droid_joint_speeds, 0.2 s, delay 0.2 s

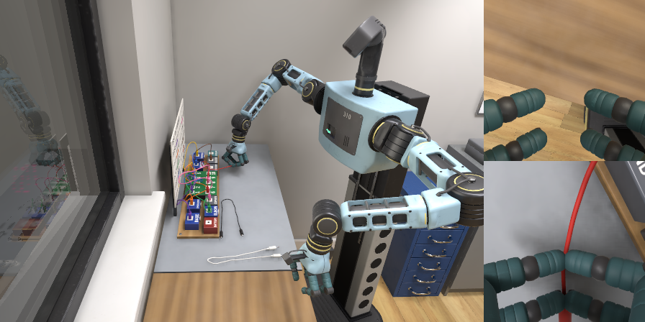R joints 26 98 -66 113 -101 41 -109, 336 -440 27, 15 6 -99, 64 -77 5, 0, tips 19 -5 109, 19 7 109, -19 7 108, -19 -6 108. L joints 107 81 -121 112 -97 69 -58, 435 379 135, 12 0 -99, 0 -100 0, 27, tips 19 22 109, 19 -21 109, -19 -22 109, -19 21 109. Torso joints 740. Base. Camera 839 910 854, -33 -81 -48, -93 35 4

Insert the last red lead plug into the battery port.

[0.41, 0.21, -0.76, 0.25, -0.86, -1.20, 0.75, 1.00, 0.000, 0.005, -0.003, 0.000, -0.006, -0.008, 0.000, -0.006, -0.004, 0.000, 0.005, -0.004, 0.00, 0.00, 0.00, 0.00, 0.00, 0.00, 0.00, 0.76, 0.000, 0.000, 0.000, 0.000, 0.000, 0.000, 0.000, 0.000, 0.000, 0.000, 0.000, 0.000, 0.000, 0.000, 0.000, 0.00]
